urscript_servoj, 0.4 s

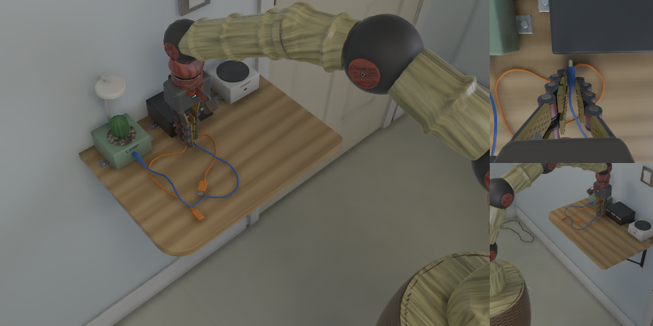R joints -21 29 34 55 -1 58 10, 720 254 40, 6 1 -100, 19 -98 1, 11. Torso joints 149. Camera -46 592 932, 54 -35 -77, -52 -85 2
servoj([-0.3584, 0.5094, 0.5920, 0.9587, -0.0186, 1.0154, 0.1760])
rq_move(234)
set_torso([0.149])

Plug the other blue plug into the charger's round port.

servoj([-0.3565, 0.5193, 0.5859, 0.9501, -0.0156, 1.0238, 0.1731])
rq_move(255)
